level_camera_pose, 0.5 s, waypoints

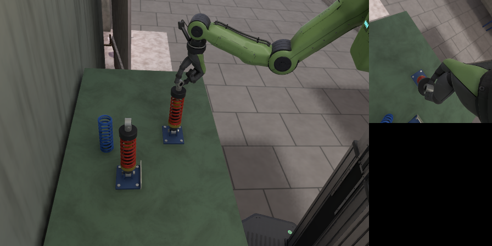R 62 645 958, -52 81 -27, 71 59 39, 12, tips 12 26 124, 16 60 124, 6 45 63, -10 43 56. Base. Camera 916, 8 66 75, 99 -11 0
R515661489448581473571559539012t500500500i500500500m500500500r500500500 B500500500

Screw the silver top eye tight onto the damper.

R515661488443580482576560526000t508536485i505472486m500500501
